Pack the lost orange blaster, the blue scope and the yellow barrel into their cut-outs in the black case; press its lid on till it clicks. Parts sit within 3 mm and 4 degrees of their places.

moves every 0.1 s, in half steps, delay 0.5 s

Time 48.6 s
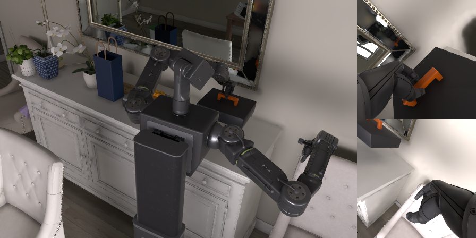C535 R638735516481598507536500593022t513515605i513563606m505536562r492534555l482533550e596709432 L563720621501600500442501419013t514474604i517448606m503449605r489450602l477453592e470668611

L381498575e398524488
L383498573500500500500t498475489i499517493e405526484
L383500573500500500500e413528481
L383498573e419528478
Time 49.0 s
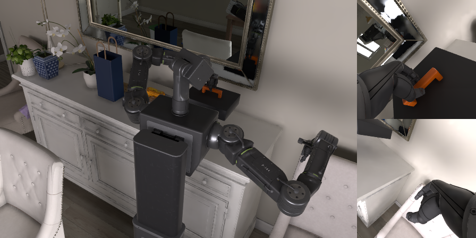C535 R638735517481598507536500593022t513515605i513563606m505536562r492534555l482533550e596709432 L542719634501600500441501419013t514474604i517448606m503449605r489450602l477453592e449672613

L383498573e429526476
L384498575e437526476
L384498575500502500500e447522477
L384498575
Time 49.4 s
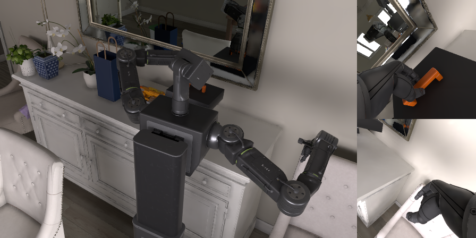C535 R638735516481598507536500593022t513515605i513563606m505536562r492534555l482533550e596709432 L519719649500600500441500420013t514474604i516448605m503449605r489450602l477453592e432676610

L384496572
L384498572
L384502572
L387512572501500501500
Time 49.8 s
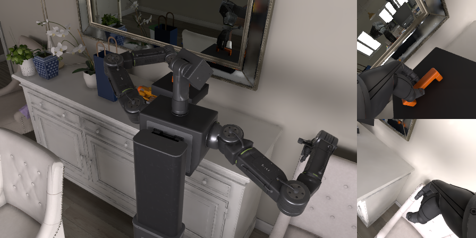C535 R638735516481598507536500593022t513515605i513563606m505536562r492534555l482533550e597709432 L499719663501600500440500420013t513474604i516448605m503449605r489449602l477453592e419681606

L395534566
L405562559e499522504
L427588544e499524501
L450602529
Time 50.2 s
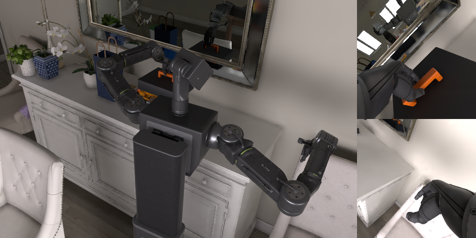C535 R638735517481598507536500593022t513515605i513563606m505536562r492534555l482533550e597709432 L481719674501600500440500420013t513474604i516448605m503449605r489449602l477453592e414685603

L475594515
L490576504
L499544499
Lt498475489i501517493r500502500
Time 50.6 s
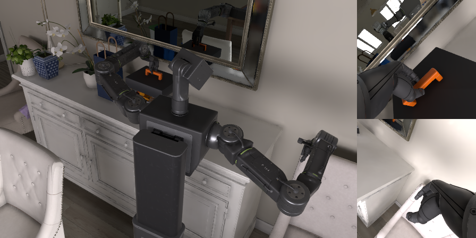C535 R638735517482598507536500593022t513515605i513563606m505536562r492534555l482533550e597709432 L463727686501600499439500420013t513474604i516448605m503449605r489449602l477453592e413689603

hold
hold
Li500516494r501505498l500501499
hold
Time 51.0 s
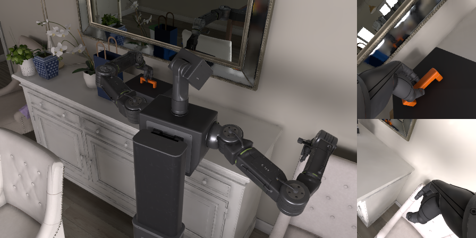C535 R638735517482598507536500593022t513515605i513563606m505536562r492534555l482533550e597709432 L458743689500600500439500420013t513474604i516448605m503449605r489449602l477453592e413694604

hold
L501498496
L503496497t500474489i498514494r500503499
hold
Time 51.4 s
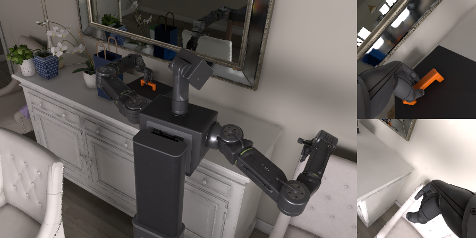C535 R638735517482598507536500593022t513515605i513563606m505536562r492534555l482533550e597709432 L458744689500600500440500420013t512474604i518449605m503448605r489448603l477452592e413694604

L500496497
L500498497500502500500
hold
hold
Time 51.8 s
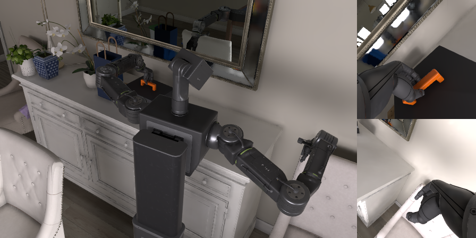C535 R638735517482598507536500593022t513515605i513563606m505536562r492534555l482533550e597709432 L458744689500600500440500420014t512475604i518449605m503449605r489449602l477452592e413694604

L500498497501498499500
L499500499500494497500
L499504499500492497500
L499508499
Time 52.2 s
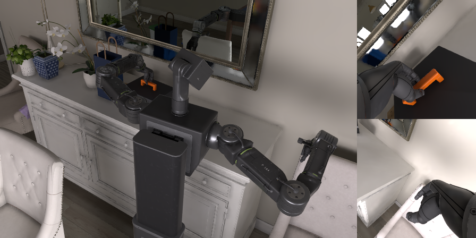C535 R638735517482598507536500593022t513515605i513563606m505536562r492534555l482533550e597709432 L458744689500600500439500421014t512475604i517449605m503449605r489449602l477452591e413694604

L499510499
L499510499
L500510497
L500510497t501474489i500515494r501504499
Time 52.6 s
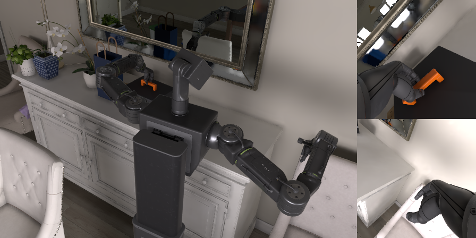C535 R638735517482598507536500593022t513515605i513563606m505536562r492534555l482533550e597709432 L458745689501600500440501420014t512475604i517449605m503449605r489449602l477452591e413694604

L498512496
L497512497
L500512497
L500510497
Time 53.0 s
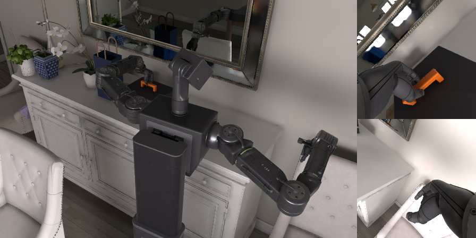C535 R638735517482598507536500593022t513515605i513563606m505536562r492534555l482533550e597709432 L458747689502600500442501419014t512475604i517449605m503449605r489449602l477452591e413695604

L500512497
L499518499
L499522499
L499526499
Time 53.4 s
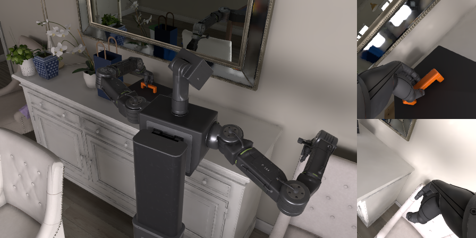C535 R638735517482598507536500593022t513515605i513563606m505536562r492534555l482533550e597709432 L458749689502600500442501419013t513475604i519449605m503449605r490449602l477452591e413696604

L499530499t503473489
L499534499
L499502501497500500500
hold
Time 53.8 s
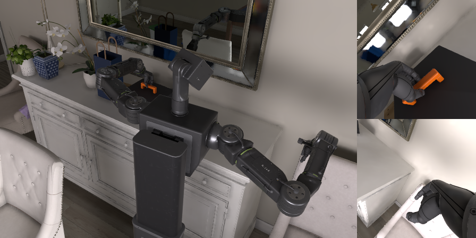C535 R638735516482598508536500593022t513515605i513563606m505536562r492534555l482533550e597709433 L458750689502600501442502419013t513475604i519449605m503449605r490449602l477453591e413696604

hold
hold
hold
hold
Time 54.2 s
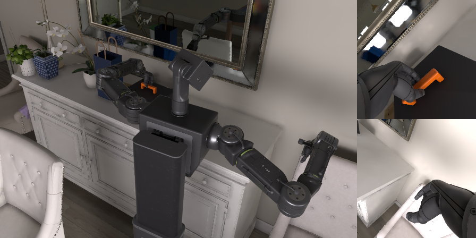C535 R638735516481598508536499593022t513515605i513563606m505536562r492534555l482533550e597709432 L458750689501600502442503419013t513475604i519449605m503449605r490449602l477452591e413696604

L500504497t501486496i499507498m500503499r500502499
Lt500499500i500500501m500501500r500501500
Lt500501500i500499500m500499500r500499500l500499500
Lt500501500i500499500m500498500r500498500l500498500
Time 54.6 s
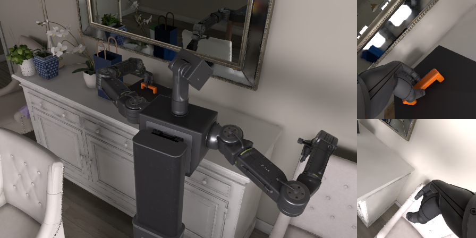C535 R638735516482598507536500593022t513515605i513563606m505536562r492534555l482533550e597709432 L458750689502600501442501419014t513476604i519449605m503449605r490449602l477453591e413696604

L500504497t500501499i500498499m500497499r500497500
L500498497t500502500i500497500m500497500r500497500l500497500
L500478497t500507500i500491500m500492500r500492500l500489500
L500454494t500512500i499486500m500487501r500487500l500481501
L502426480t500511500i499486500m500486500l500482501
L506406462m500491500r500490500l501490500
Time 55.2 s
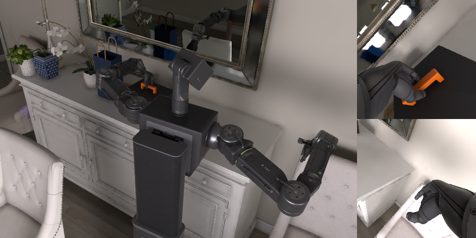C535 R638735517481598507536500593022t513515605i513563606m505536562r492534555l482533550e597709432 L458750689501600501442501419019t513478604i519448605m503447605r490447602l477452591e413696604

L509398447l501494499
L510402443
L508420452l500498500
L505442463
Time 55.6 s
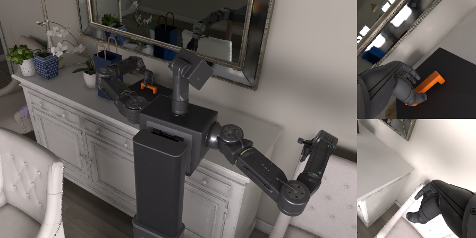C535 R638735517481598507536500593022t513515605i513563606m505536562r492534555l482533550e597709432 L459742688502600501442501419045t513490604i518432605m503433605r490434603l476432592e412694603

L502466477e494486494
hold
hold
hold
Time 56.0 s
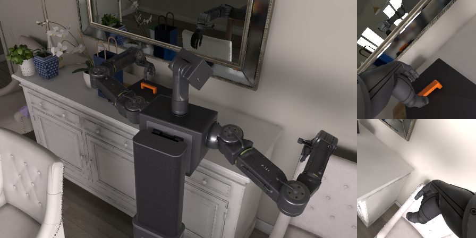C535 R638735516482598507536500593022t513515605i513563606m505536562r492534555l482533550e597709432 L461727680502600501442502418049t513492604i518430605m503431605r490430603l477428592e406691598

hold
hold
hold
hold
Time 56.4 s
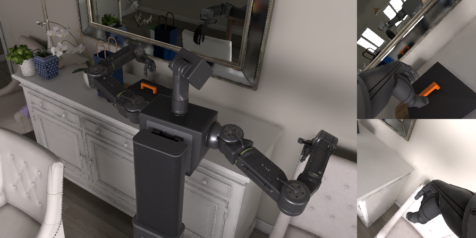C535 R638735517482598507536500593022t513515605i513563606m505536562r492534555l482533550e597708432 L461723677501600500442501419049t513492604i518430605m503431605r490430603l477428592e405689597

hold
L497498497
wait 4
L499500499
hold
hold
hold
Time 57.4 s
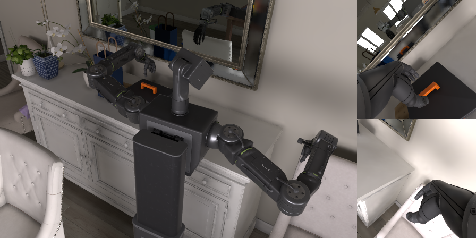C535 R638735517482598507536500593022t513515605i513563606m505536562r492534555l482533550e597708432 L461723677502600501442501419049t513492604i518430605m503431605r490430603l477428592e405689597

hold
hold
hold
hold
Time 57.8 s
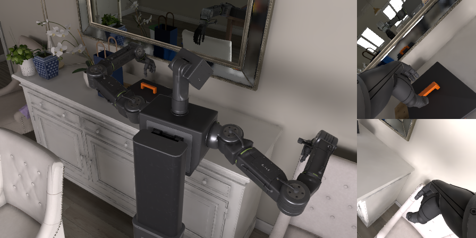C535 R638735517482598507536500593022t513515605i513563606m505536562r492534555l482533550e597708432 L461723677502600500442501419049t513492604i518430605m503431605r490430603l477428592e405689597

hold
hold
hold
hold
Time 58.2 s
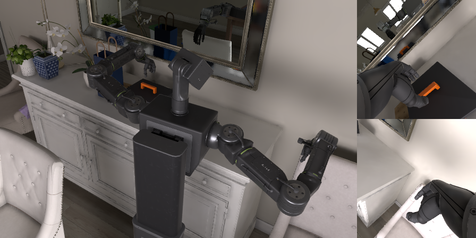C535 R638735517482598507536500593022t513515605i513563606m505536562r492534555l482533550e597708432 L461723677502600500442501419049t513492604i518430605m503431605r490430603l477428592e405689597

done
